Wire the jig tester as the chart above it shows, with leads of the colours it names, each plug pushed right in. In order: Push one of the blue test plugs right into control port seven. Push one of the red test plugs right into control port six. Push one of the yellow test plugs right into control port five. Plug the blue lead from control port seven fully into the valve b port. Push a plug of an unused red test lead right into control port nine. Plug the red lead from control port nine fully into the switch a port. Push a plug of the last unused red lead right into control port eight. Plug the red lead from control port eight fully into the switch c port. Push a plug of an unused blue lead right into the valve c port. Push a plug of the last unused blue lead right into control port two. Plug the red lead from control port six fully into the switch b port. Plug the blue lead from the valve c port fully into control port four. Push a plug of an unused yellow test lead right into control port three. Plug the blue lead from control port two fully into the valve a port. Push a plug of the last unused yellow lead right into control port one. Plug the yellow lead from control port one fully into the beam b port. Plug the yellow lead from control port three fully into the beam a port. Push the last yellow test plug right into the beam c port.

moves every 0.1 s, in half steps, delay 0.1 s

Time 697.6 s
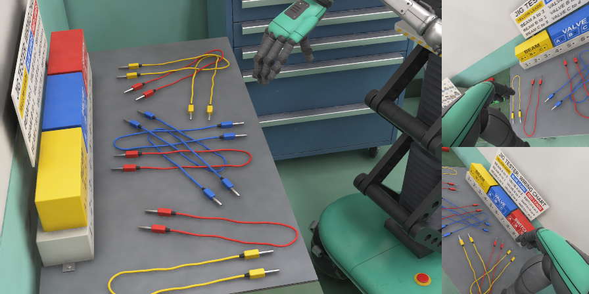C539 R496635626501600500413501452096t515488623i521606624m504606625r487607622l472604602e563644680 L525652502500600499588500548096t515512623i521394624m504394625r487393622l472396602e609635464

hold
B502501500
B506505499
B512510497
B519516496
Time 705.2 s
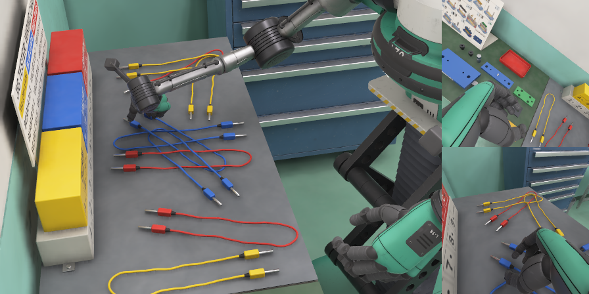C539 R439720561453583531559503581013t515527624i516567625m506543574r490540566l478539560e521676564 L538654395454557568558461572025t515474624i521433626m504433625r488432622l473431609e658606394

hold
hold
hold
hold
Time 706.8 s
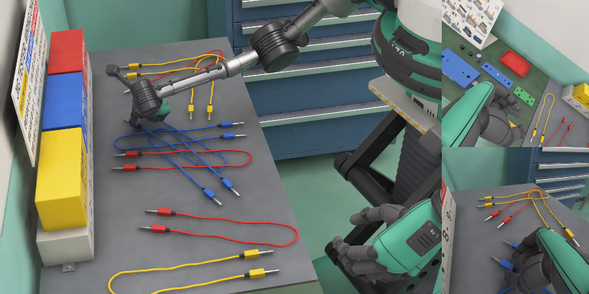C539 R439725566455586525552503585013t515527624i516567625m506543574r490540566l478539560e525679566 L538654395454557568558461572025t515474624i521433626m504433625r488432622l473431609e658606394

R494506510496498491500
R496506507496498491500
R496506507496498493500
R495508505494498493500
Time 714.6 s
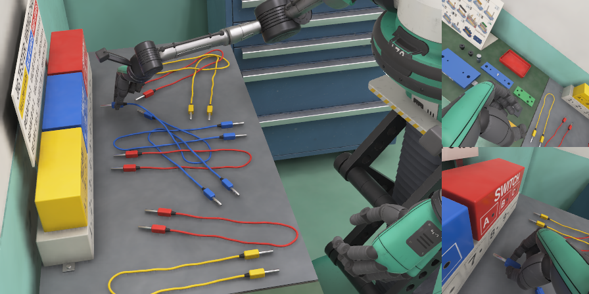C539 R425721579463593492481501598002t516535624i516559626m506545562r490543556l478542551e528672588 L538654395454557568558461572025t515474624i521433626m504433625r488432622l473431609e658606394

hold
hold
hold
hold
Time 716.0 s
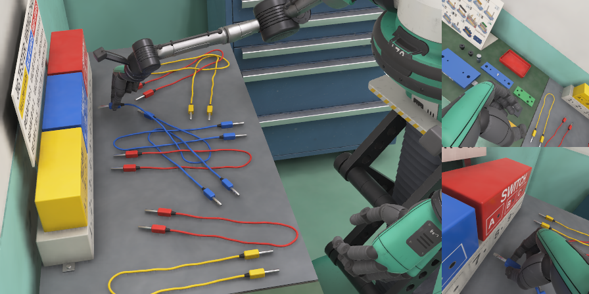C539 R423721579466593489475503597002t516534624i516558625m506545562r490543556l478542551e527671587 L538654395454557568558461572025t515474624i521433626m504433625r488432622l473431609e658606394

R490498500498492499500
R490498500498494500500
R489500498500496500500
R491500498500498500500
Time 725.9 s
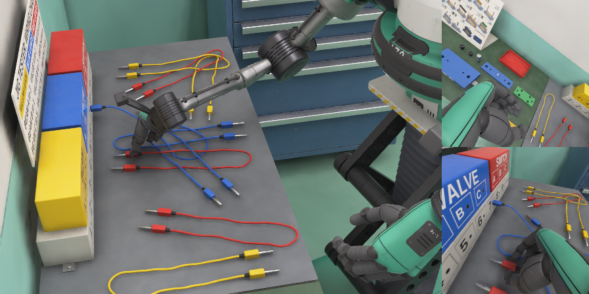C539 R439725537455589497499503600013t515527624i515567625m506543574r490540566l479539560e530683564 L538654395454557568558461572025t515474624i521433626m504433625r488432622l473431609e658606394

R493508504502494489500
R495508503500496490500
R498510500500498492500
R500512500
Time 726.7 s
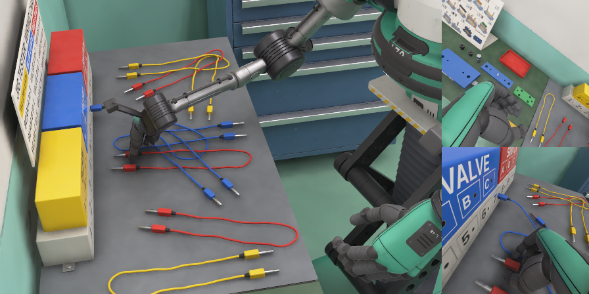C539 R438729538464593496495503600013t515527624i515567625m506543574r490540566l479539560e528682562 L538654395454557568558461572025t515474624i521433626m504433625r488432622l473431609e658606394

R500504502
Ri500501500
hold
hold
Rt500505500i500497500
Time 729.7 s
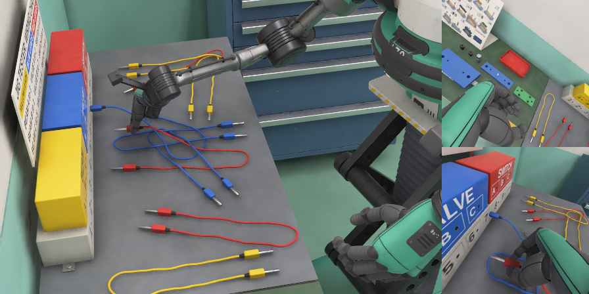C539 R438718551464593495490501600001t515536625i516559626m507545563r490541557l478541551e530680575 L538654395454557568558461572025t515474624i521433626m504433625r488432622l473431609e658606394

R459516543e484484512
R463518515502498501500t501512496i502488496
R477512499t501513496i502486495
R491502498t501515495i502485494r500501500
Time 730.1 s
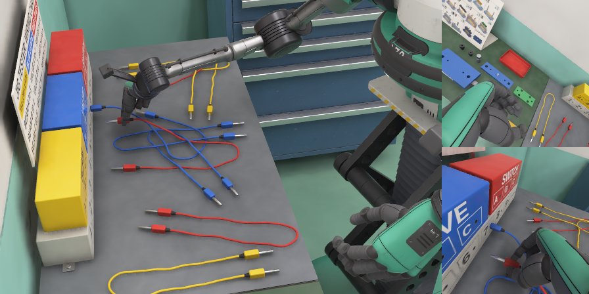C539 R430721561464593495487500599002t515535624i515560626m507545563r490542556l478541551e527677578 L538654395454557568558461572025t515474624i521433626m504433625r488432622l473431609e658606394

Rt501513496i502487496
R500498500t501510497i502490497
hold
hold
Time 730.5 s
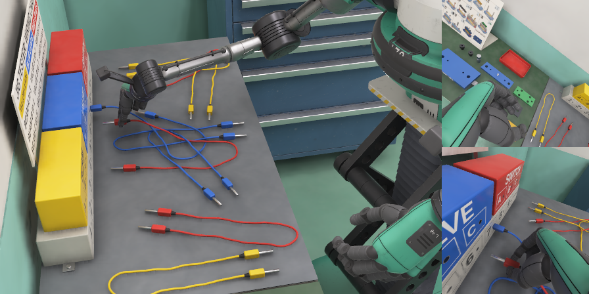C539 R429721561464593495487500599002t515536624i516559626m507545563r490543556l478541551e527677577 L538654395454557568558461572025t515474624i521433626m504433625r488432622l473431609e658606394

Rl500500501
hold
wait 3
R498500500500498498500
R492498500
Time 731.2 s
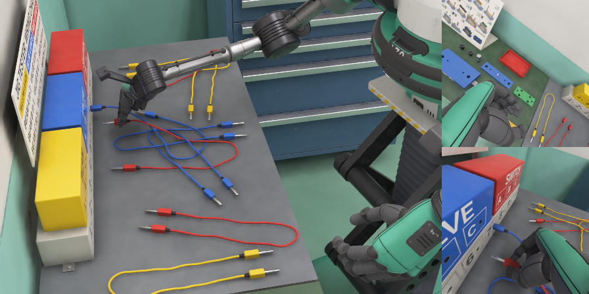C539 R429721561464593495487500599002t515535624i516560626m507545563r490543556l478541552e527677577 L538654395454557568558461572025t515474624i521433626m504433625r488432622l473431609e658606394

R488498501500498500500
R487498499500496500500
R489500498
R489498498500498498500
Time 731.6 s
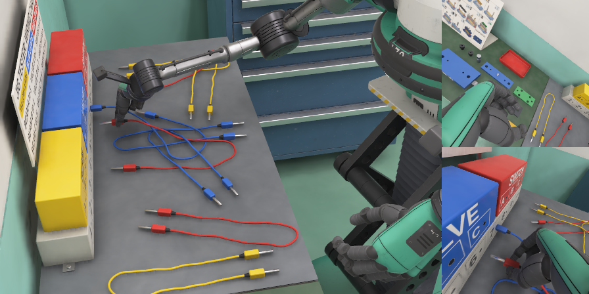C539 R427721561464593494485500599002t515535624i516560626m507545563r490543556l478541552e525676576 L538654395454557568558461572025t515474624i521433626m504433625r488432622l473431609e658606394

R490498500500498498500
R490498500500496500500
R489498498
R487498499500498500500
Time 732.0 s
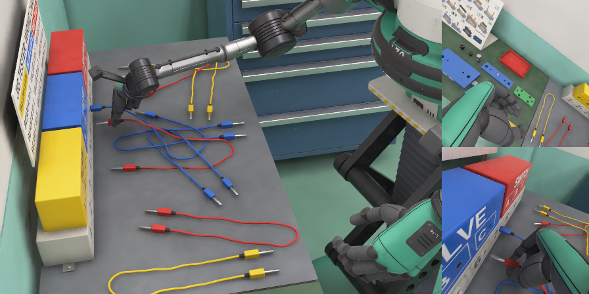C539 R425721561465594494483501599002t515535624i516560626m507545563r490543556l478541552e524676575 L538654395454557568558461572025t515474624i521433626m504433625r488432622l473431609e658606394

R487498499
R489500498
R491500498
R491498498
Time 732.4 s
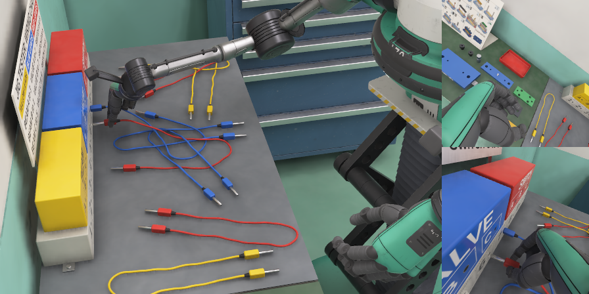C539 R423721561465594493482501598002t515535624i516560626m507545563r490543556l478541552e523675574 L538654395454557568558461572025t515474624i521433626m504433625r488432622l473431609e658606394

R492498500
R492500500
R491500498
R489498498
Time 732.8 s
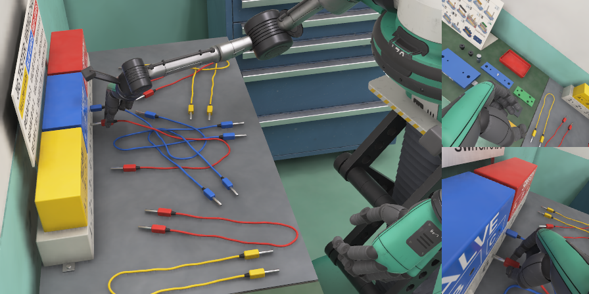C539 R421721560465594493482501598002t515535625i516560626m507545563r490543556l478541552e522674572 L538654395454557568558461572025t515474624i521433626m504433625r488432622l473431609e658606394

R489498498
R489500498
R489500497
R486498495
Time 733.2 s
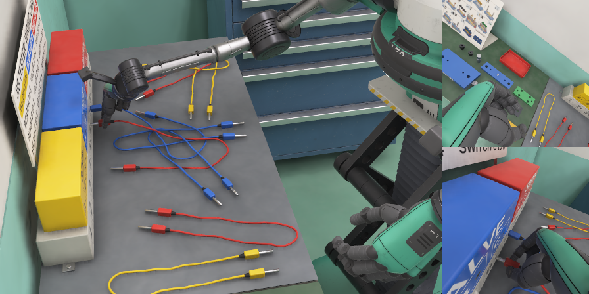C539 R419721560466594493483501598002t515536624i516560626m507545563r490543556l478541552e520673570 L538654395454557568558461572025t515474624i521433626m504433625r488432622l473431609e657606394

R487500497t503512497i502487496l501500500
Rt504514496i502485495
Rt503516495i502484494
Rt504518494i503482494l500500499
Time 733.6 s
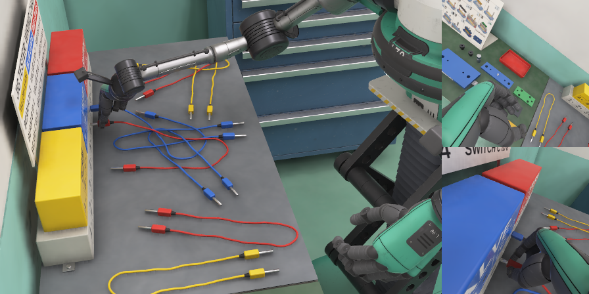C539 R417721560466594493483501598002t514536625i516559626m507545563r490543556l478542551e519672569 L538654395454557568558461572025t515474624i521433626m504433625r488432622l473431609e658606394

Rt504519493i503481493
R498500500500498500500
R498500500500494500500
R497498503500492500500
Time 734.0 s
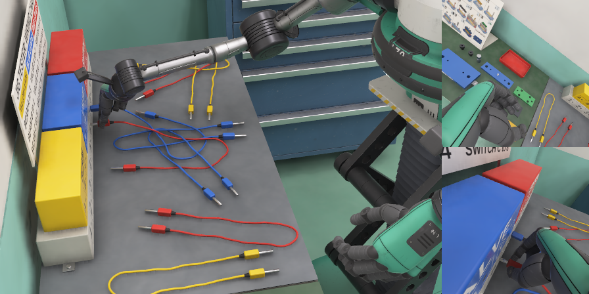C539 R417721560466594493481500598001t514536624i515559626m507545563r490543556l478541551e519673569 L538654395454557568558461572025t515474624i521433626m504433625r488432622l473431609e658606394

R494498501500492500500
R490500500
R487500499
R487500497
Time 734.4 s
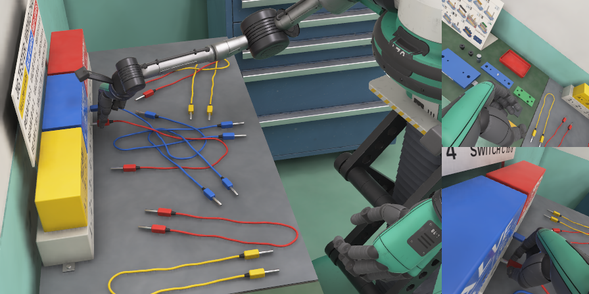C539 R417721560466594492478501598001t514536624i515559626m507545563r490543556l478541551e519672570 L538654395454557568558461572025t515474624i521433626m504433625r488432622l473431609e658606394

R489500498
hold
hold
R498500500t504514495i503486495
R502500501t501505499i501495499
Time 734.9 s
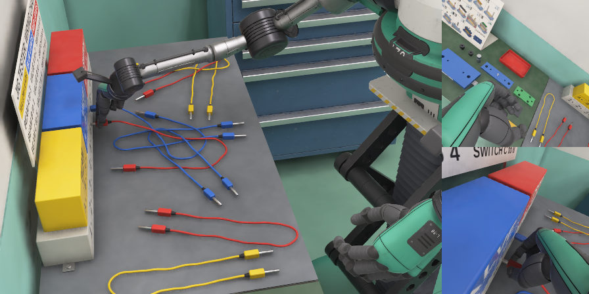C539 R416721560466594492478501598001t514536624i515559626m507545563r490543556l478541551e518672569 L538654395454557568558461572025t515474624i521433626m504433625r488432622l473431609e658606394

Rt500499500i500501500
R504500501499502502500t499499500
R517502504497504513500t499498500i499502500
R532504507496508526500t500498500i500502500
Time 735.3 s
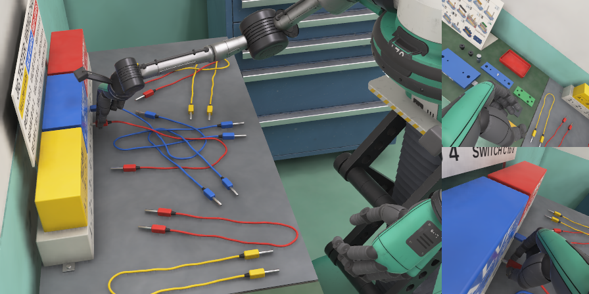C539 R417721560465593491479501598004t514534625i516561626m507545563r490543556l478541551e521673571 L538654395454557568558461572025t515474624i521433626m504433625r488432622l473431609e658606394

R543504508493508532500t500495499i499505499m500500502r500499501l500499501
R541502507493508531500i500504499r500500503
R526502504496506519500t501497499i500502499m500499507r500499504l500499504
R508502500498502509500t501499500m500499504r500497505
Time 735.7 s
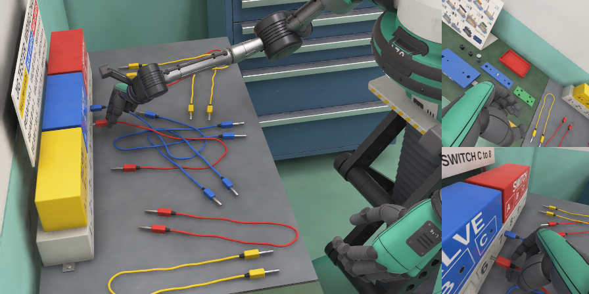C539 R423721561448585491483500599010t514530624i515565626m507545564r490543557l478541551e529678579 L538654395454557568558461572025t515474624i521433626m504433625r488432622l473431609e657606394

Ri500499500m499499507r500498506l501499506
R500500500t500502500i500498500m499500506r500498506l501499506
Rt500504500i500496500r500500504
Rt500504500i500495500
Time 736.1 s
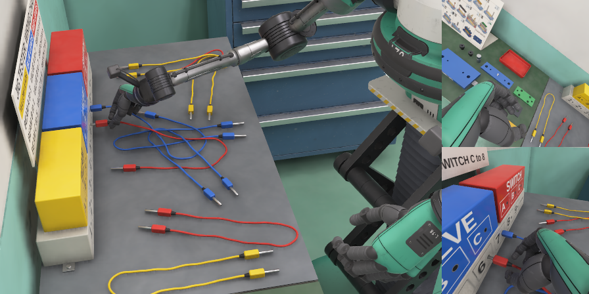C539 R424721561444583491484500599010t515529624i515565625m506543572r490540564l478539557e531679580 L538654395454557568558461572025t515474624i521433626m504433625r488432622l473431609e657606394

Rt500504500i500495500m500500501
Rt500503500i500495500
Rt500503500i501495500
Rt500503500i501495500
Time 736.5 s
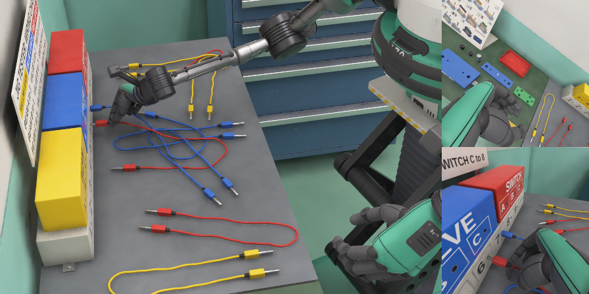C539 R424721561444583491484500599002t515534624i516558626m506543574r490540566l479539560e531679580 L538654395454557568558461572025t515474624i521433626m504433625r488432622l473431609e658606394

Rt500503500i501495500
Rt500504500i500495500
hold
Rt500501500
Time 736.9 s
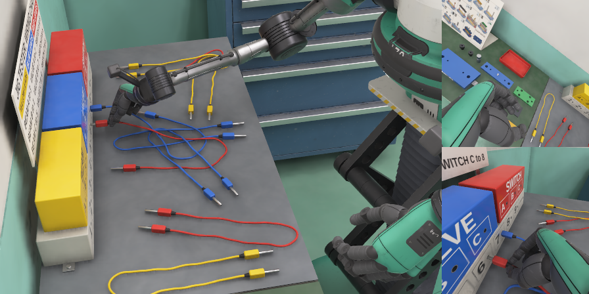C539 R424721561444583491484500599000t515537624i516554626m506543574r490540566l479539560e531679580 L538654395454557568558461572025t515474624i521433626m504433625r488432622l473431609e658606394

Rt501507498i502491497m500500499r500500499l500500499
Rt501508498i502490497m500500497r500500497l500500497
R498500499
R493500498m500500497r500500497e491494498
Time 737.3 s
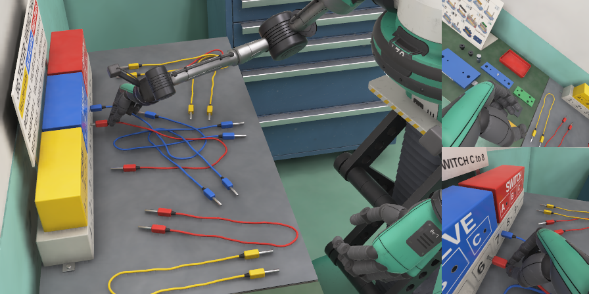C539 R424721561444583491484500599000t515538624i517552626m506543572r490540564l478539558e531679580 L538654395454557568558461572025t515474624i521433626m504433625r488432622l473431609e657606394

R489500497t501508497i501491497m500500497r500501498l501501498
R487500497r500501498
R485504496t502509497i501492497m500500498
R483504496
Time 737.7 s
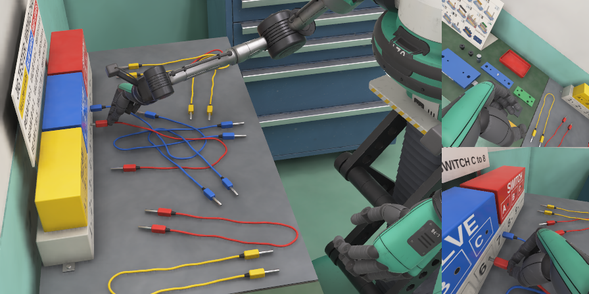C539 R423721561444583491484500599000t514539624i517549625m506544569r490541562l479540556e530678579 L538654395454557568558461572025t515474624i521433626m504433625r488432622l473431609e658606394

R480502495
R476504494
R472504495
R471504493t502508498
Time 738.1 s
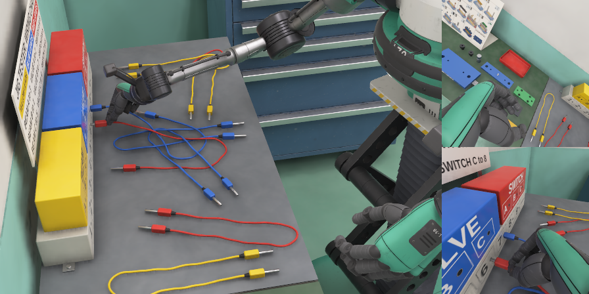C539 R422720561445583491485500599000t514539624i517550625m506544568r490541561l479540555e529678578 L539654395454557568558461572025t515474624i521433626m504433625r488432622l473431609e658606394

R469504493
R474504494r500500499l500500499
hold
R482504494
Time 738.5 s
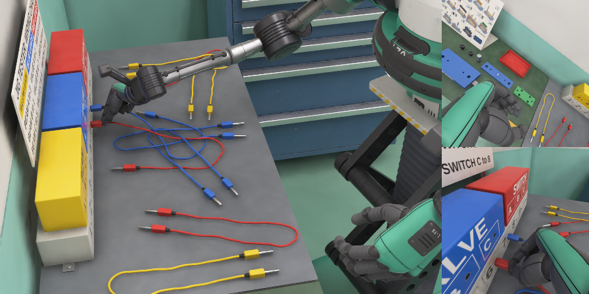C539 R419720561445583491485500599000t514540624i517550625m506544568r490541561l479540555e527677576 L539654395454557568558461572025t515474624i521433626m504433625r488432622l473431609e657606394

Rt502508498
Rt503509497i502490496m500500499r499501499
Rt502510497i502489496m500501498l500500499
Rt502511496i502488495r500501498
R489504497t503509497i502490496m500500499r500500499
R502502501500500500500t502500499i500501499m500499503r500500502l500500502
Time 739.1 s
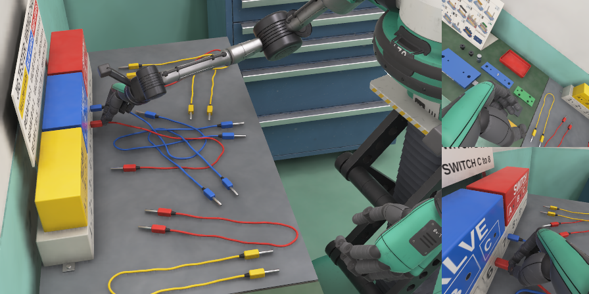C539 R419720561445583491485500599000t513540624i517550625m506544567r490542559l478540554e527677576 L539654395454557568558461572025t515474624i521433626m504433625r488432622l473431609e658606394

R507502504t502490501i499513501m500500506r500498504
R507502502t501487500i498516500m500500506r500497504l500499506
R515490504500498500500t500488501i498517500m500500505r500498504
R529468509498494500500t500493500i499509500m500500502r500500502l501499503
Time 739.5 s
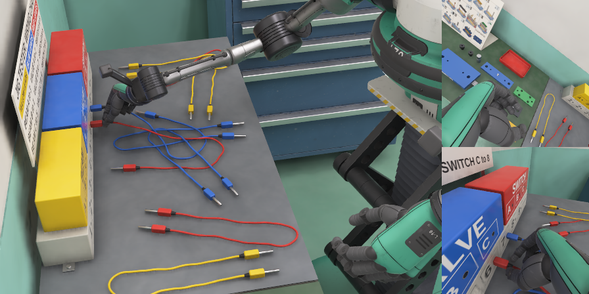C539 R421720561445583491484500599010t515529624i515564625m506544573r490539564l478539559e528678578 L538654395454557568558461572025t515474624i521433626m504433625r488432622l473431609e657606394

R547460526498480500500i500503500m500500501r500500502e542488580
R564468542500458500500r500501501e569466623
R572480550500444500500i500499500r500501501e582438645
R572486550500440498500r500501501e582416634
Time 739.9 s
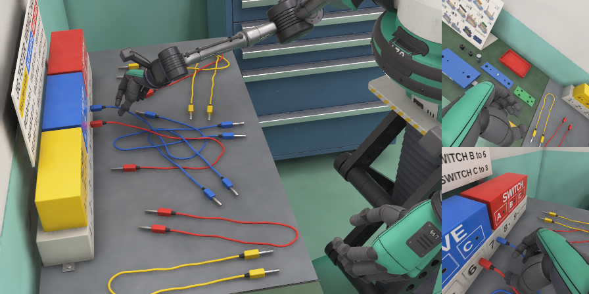C539 R433714568448583478461500592014t515527624i515567625m506544574r490540565l479539559e541672600 L538654395454557568558461572025t515474624i521433626m504433625r488432622l473431609e657606394

R569492545498440499500e581418606
R565496546498442499500e591438577
R565498548500442498500e595460551
R567498554501440498500e594464539
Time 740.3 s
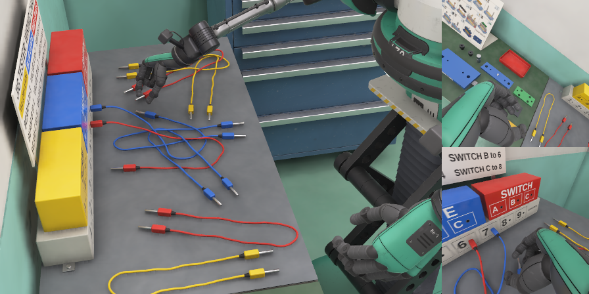C539 R447713575463583458427502569014t515526624i515567625m506544574r490540566l479539559e559659617 L538654395454557568558461572025t515474624i521433626m504433625r488432622l473431609e658606394

R568498558500440500500e580450534
R563500555500444500500e555438532
R553500547500452500500e533440525
R547504540502456500500e524462515
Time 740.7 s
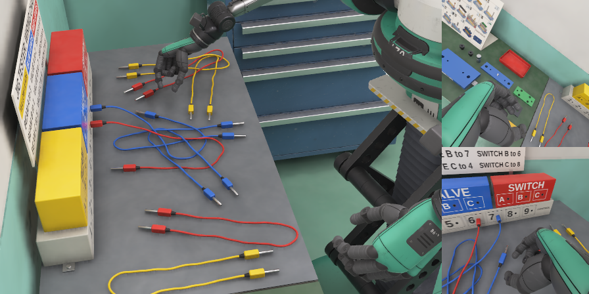C539 R459713584480583448408503539014t515526624i515567625m506544574r490540566l479539559e570651622 L538654395454557568558461572025t515474624i521433626m504433625r488432622l473431609e658606394

R546512536501456498500e528506497
R549526533501452498500e532554478
R546534522498450499500e520568471
R534546504498460499500
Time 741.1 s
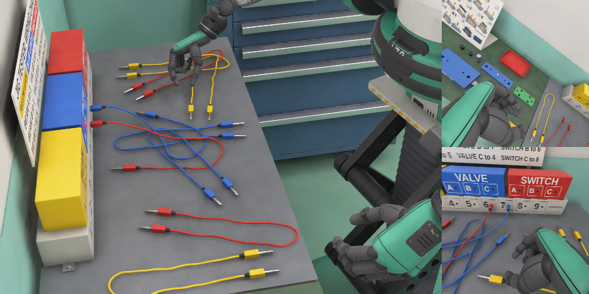C539 R469716590498583444400503508014t515526624i515567625m506544574r490540566l479539559e575651622 L538654395454557568558461572025t515474624i521433626m504433625r488432622l473431609e658606394

R515548492498472499500
R504532491500486500500
hold
hold
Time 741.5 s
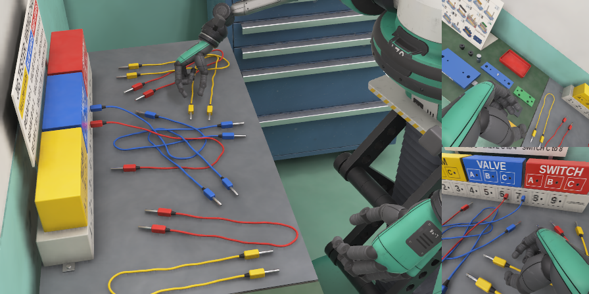C539 R472724590507582444400503491014t515526624i515567625m506544574r490540566l479539559e574660618 L538654395454557568558461572025t515474624i521433626m504433625r488432622l473431609e657606394

hold
hold
hold
R500500498
R499502494
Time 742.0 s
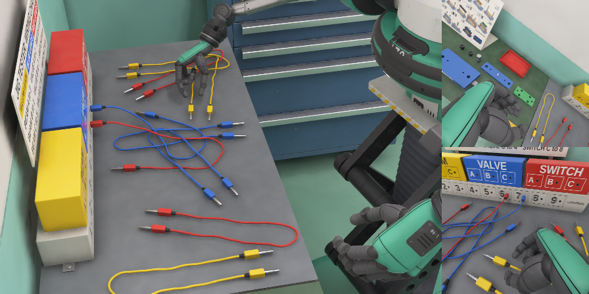C539 R472723590507582444400503491014t515526624i515567625m506544574r490540566l479539559e574659618 L538654395454557568558461572025t515474624i521433626m504433625r488432622l473431609e658606394

R498502492500502500500
R498502490
R498502490500502500500
R497502488500502500500
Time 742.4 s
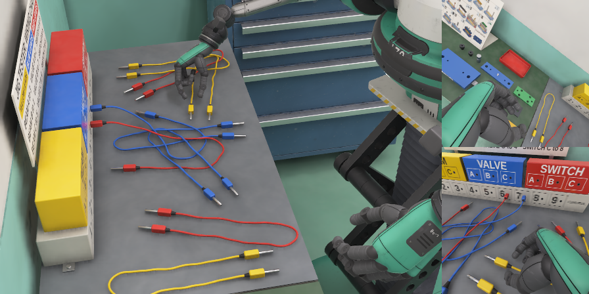C539 R472724588507582444400503492014t515526624i515567625m506544574r490540566l479539559e574659618 L538654395454557568558461572025t515474624i521433626m504433625r488432622l473431609e658606394

R497502488
R499502488498502500500
R500502490498502499500
R498502490500504498500
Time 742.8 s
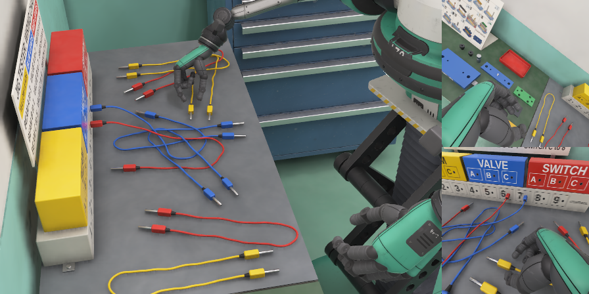C539 R472725586506582443400503494014t515526624i515567625m506544574r490540566l479539559e574660618 L538654395454557568558461572025t515474624i521433626m504433625r488432622l473431609e658606394

R498502490
R498504490500502500500
R500504490498502500500
R498506490
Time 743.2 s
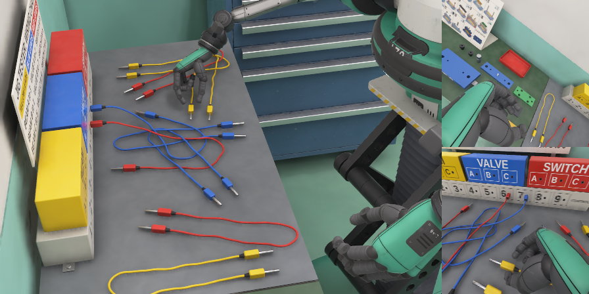C539 R471725584506582443400504495014t515526624i515567625m506544574r490540566l479539559e573659618 L538654395454557568558461572025t515474624i521433626m504433625r488432622l473431609e658606394

R500508492500502500500
R501508494500502500500
R501508494500504500500
R501510494
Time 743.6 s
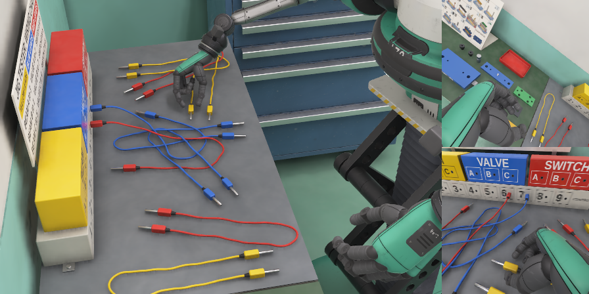C539 R471727582505582443400504497014t515526624i515567625m506544574r490540566l479539559e573660618 L538654395454557568558461572025t515474624i521433626m504433625r488432622l473431609e657606394

R501510496
R501510498
R500510500
R500510500
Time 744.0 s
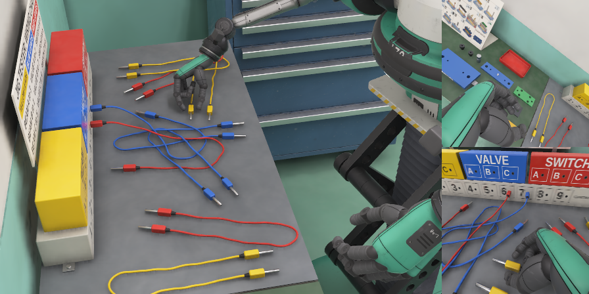C539 R471729581504582443400504498014t515526624i515567625m506544574r490540566l479539559e573661617 L538654395454557568558461572025t515474624i521433626m504433625r488432622l473431609e657606394

R500510500
R502514500
R502498500
hold
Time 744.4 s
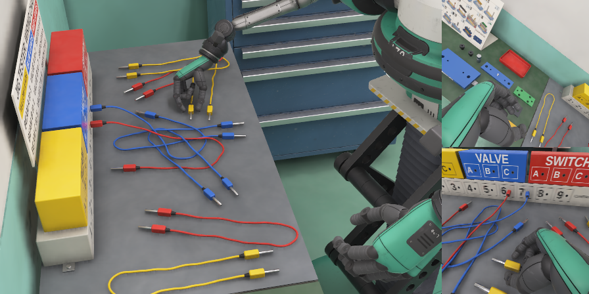C539 R470730581503582442400503498014t515526624i516565625m506544574r490540566l479539559e573662616 L538654395454557568558461572025t515474624i521433626m504433625r488432622l473431609e657606394

Ri499501500
hold
hold
hold
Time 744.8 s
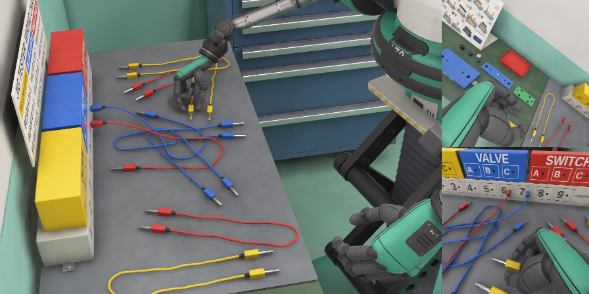C539 R471730581504582443400504498014t515526624i515567625m506544574r490540566l479539559e573662617 L538654395454557568558461572025t515474624i521433626m504433625r488432622l473431609e658606394

Ri500500501
R500498502t500502500i500498500
Rt499504500i500495500
Ri500494500
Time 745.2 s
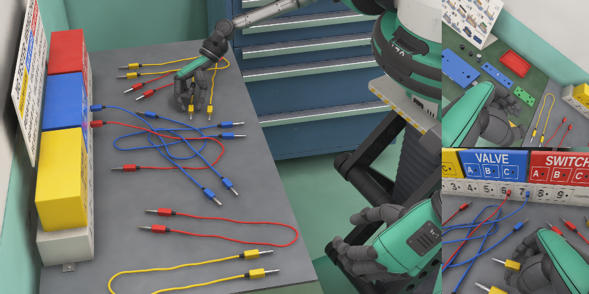C539 R471729582504582443400504498013t515527624i515566626m506544574r490540566l479539559e573661617 L538654395454557568558461572025t515474624i521433626m504433625r488432622l473431609e658606394

Rt500504500
Rt500504500i500494500
Ri501494500
Rt500504500i501493500
